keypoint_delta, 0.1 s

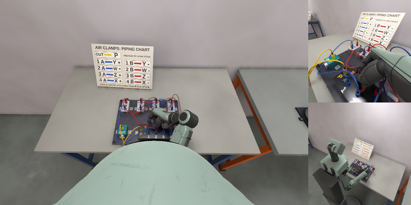R -22 741 345, -49 85 -21, -40 -1 92, 0, tips 20 43 149, 23 68 151, 8 53 77, -13 52 67. Base. Head 0 56. Camera 811, 0 83 56, 100 0 0

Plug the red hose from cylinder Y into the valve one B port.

R500501500502501495498501503t502525490i504475489m500501502r500498503 B500500500
